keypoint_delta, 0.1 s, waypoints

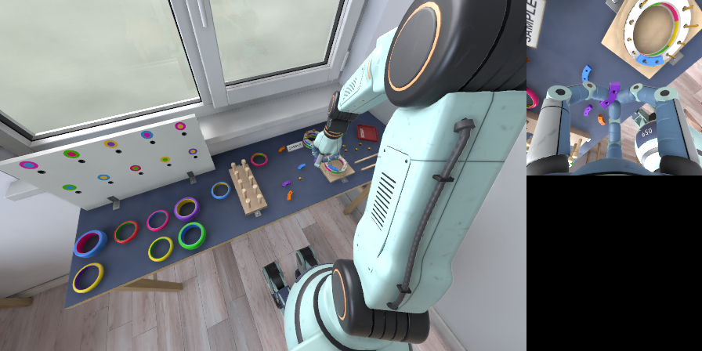R 227 555 441, -2 100 0, 47 1 -88, 12, tips 0 -16 133, 10 7 131, -10 7 132. Base. Camera 640, 0 83 56, 100 0 0

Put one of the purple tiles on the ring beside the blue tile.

R579510500509500490495500510t500506496i500494499m501494498 B500501500
